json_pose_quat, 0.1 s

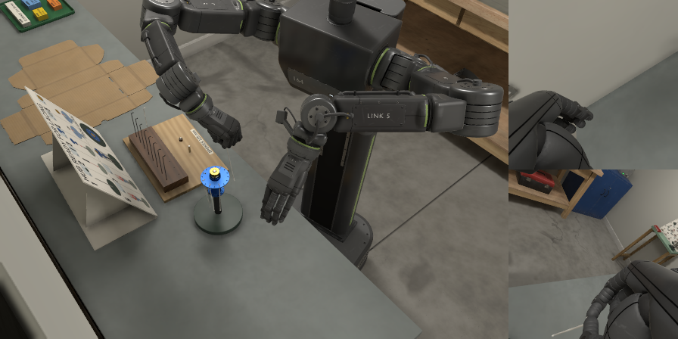R 462 -49 308, 0 0 -100, -39 92 0, 0, tips 14 33 90, 16 42 92, 6 38 53, -9 35 47, -18 35 43. L 546 160 346, 0 0 -100, -100 0 0, 81, tips 13 10 103, 18 -89 104, 3 -90 105, -11 -90 102, -24 -88 86. Base. Camera 1070 479 1155, -52 -39 -76, -60 80 0
{"right": {"position": [0.462, -0.049, 0.308], "rotation": [0.001, 0.198, -0.980, -0.001], "gripper": 0.000, "thumb": [0.014, 0.033, 0.090], "index": [0.016, 0.042, 0.092], "middle": [0.006, 0.038, 0.053], "ring": [-0.009, 0.035, 0.047], "little": [-0.018, 0.035, 0.043]}, "left": {"position": [0.546, 0.160, 0.346], "rotation": [0.001, 0.708, -0.707, -0.001], "gripper": 0.081, "thumb": [0.013, 0.010, 0.103], "index": [0.018, -0.089, 0.104], "middle": [0.003, -0.090, 0.105], "ring": [-0.011, -0.090, 0.102], "little": [-0.024, -0.088, 0.086]}, "base": [0.000, 0.000, 0.000]}

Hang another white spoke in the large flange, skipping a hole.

{"right": {"position": [0.461, -0.052, 0.307], "thumb": [0.016, 0.041, 0.085], "index": [0.018, 0.034, 0.086], "ring": [-0.008, 0.035, 0.047]}}
